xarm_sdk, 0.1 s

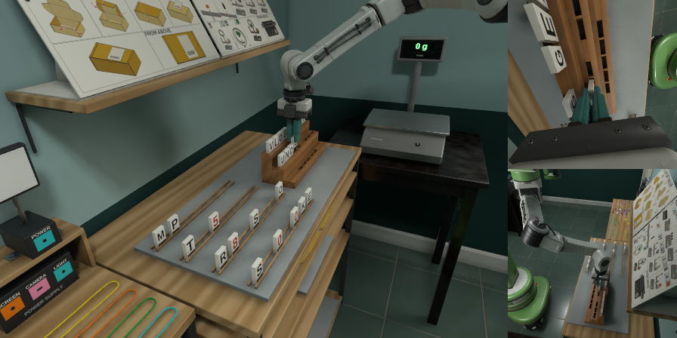R 752 -303 122, 0 0 -100, -99 12 0, 9. Base. Camera 511 657 520, 33 -83 -46, -94 -35 -4
arm.set_servo_cartesian([752.4, -302.6, 122.0, -180.0, 0.1, -97.0])
arm.set_gripper_position(81)
base.move(0.0, 0.0, 0.0)

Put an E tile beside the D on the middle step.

arm.set_servo_cartesian([751.5, -302.7, 119.7, -180.0, 0.1, -97.1])
arm.set_gripper_position(0)
